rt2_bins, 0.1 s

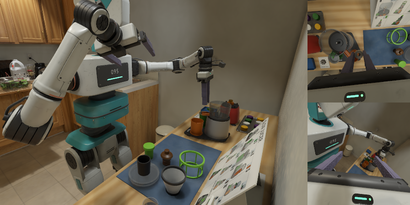R 331 -65 484, -24 88 -41, 88 38 29, 128. L 512 306 239, 12 0 -99, 2 -100 1, 33. Base. Camera 750 -573 531, -52 79 -33, 83 55 1

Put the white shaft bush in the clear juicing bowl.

0 128 128 128 128 128 128 0 137 145 129 127 128 141 199 128 128 128
